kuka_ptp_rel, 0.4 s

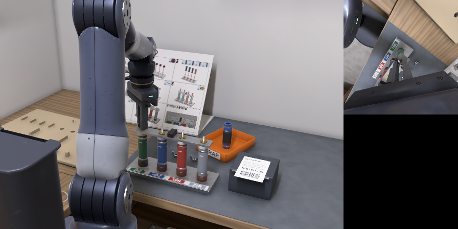R joints -14 16 95 0 69 -127, 425 96 155, 0 1 -100, 62 78 0, 13. Torso joints 456. Camera -504 -400 652, 84 36 -41, 40 -92 1

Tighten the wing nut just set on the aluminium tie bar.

PTP_REL {A1 -0.04, A2 -0.01, A3 0.07, A4 -0.07, A5 -0.10, A6 26.72}
GRIP(0.0)
